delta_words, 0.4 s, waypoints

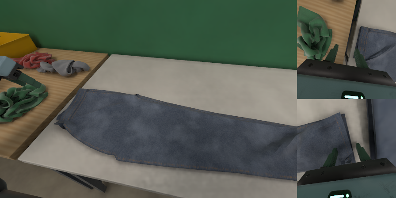R 647 376 136, -13 98 16, 97 16 -18, 57. L -418 261 338, 7 91 41, 98 1 -18, 50. Base. Head 10 45. Camera 1223, 0 71 71, 100 0 0

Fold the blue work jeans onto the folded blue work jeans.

R down 12 near 2 tipaway 0 open 3 L right 0 B500500500 E500500
